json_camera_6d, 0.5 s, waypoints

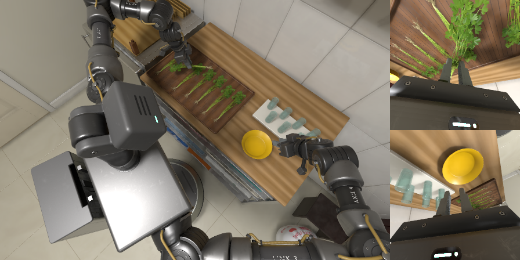R 348 50 810, -21 -10 97, -94 30 -17, 22. L -29 -336 994, 36 35 86, 5 -93 36, 16. Base. Camera 919, 0 -36 -93
{"right": {"position": [0.348, 0.050, 0.810], "rotation": [0.277, 0.948, 0.157, -0.937, 0.302, -0.174], "gripper": 0.022}, "left": {"position": [-0.029, -0.336, 0.994], "rotation": [-0.933, 0.082, 0.351, 0.054, -0.932, 0.359], "gripper": 0.016}, "base": [0.000, 0.000, 0.000]}

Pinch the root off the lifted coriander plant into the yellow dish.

{"right": {"position": [0.262, -0.003, 0.874], "rotation": [0.680, 0.509, 0.528, -0.662, 0.736, 0.143], "gripper": 0.022}, "left": {"position": [0.026, -0.293, 0.972], "rotation": [-0.743, -0.400, 0.537, 0.607, -0.740, 0.288], "gripper": 0.014}, "base": [0.000, 0.000, 0.000]}
